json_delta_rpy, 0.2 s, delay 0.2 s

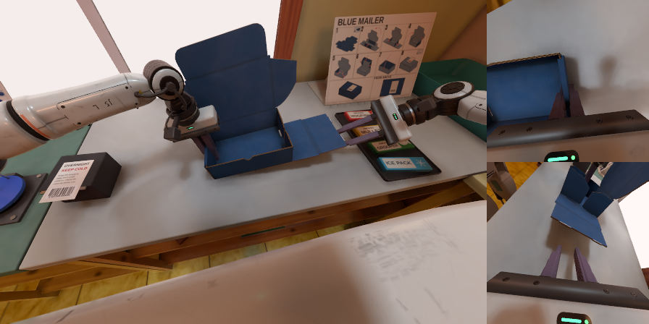R 433 -398 39, 25 73 -63, 93 0 37, 32. L 480 0 15, -2 -23 -97, 10 97 -23, 8. Base. Head -14 54. Camera 141 -17 429, 57 -14 -81, -23 -97 0

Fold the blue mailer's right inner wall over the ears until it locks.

{"right": {"position": {"x": 3.5, "y": 28.2, "z": 12.3}, "rotation": {"roll": -5.9, "pitch": -14.3, "yaw": 13.5}, "grip": 0.36}, "left": {"position": {"x": -0.1, "y": -1.1, "z": -0.5}, "rotation": {"roll": 6.6, "pitch": -0.7, "yaw": -0.3}, "grip": 0.00}}
